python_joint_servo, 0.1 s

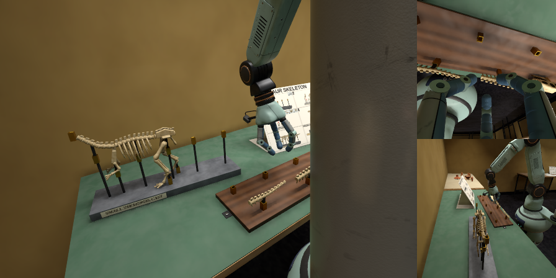R joints 16 10 124 -12 55 98, 276 -135 128, -32 -12 -94, -25 -95 20, 38, tips 0 -27 147, 24 14 146, -23 14 146. Torso joints 284. Base. Camera -91 310 408, 82 -43 -39, -50 -86 -9
arm.servo_j([0.281, 0.179, 2.165, -0.206, 0.967, 1.712])
arm.gripper.move(0.038)
arm.move_thumb(0.000, -0.027, 0.147)
arm.move_index(0.024, 0.014, 0.146)
arm.move_middle(-0.023, 0.014, 0.146)
torso.move(0.284)
base.move(0.000, 0.000, 0.000)

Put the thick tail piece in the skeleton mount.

arm.servo_j([0.365, 0.262, 2.134, -0.262, 0.997, 1.841])
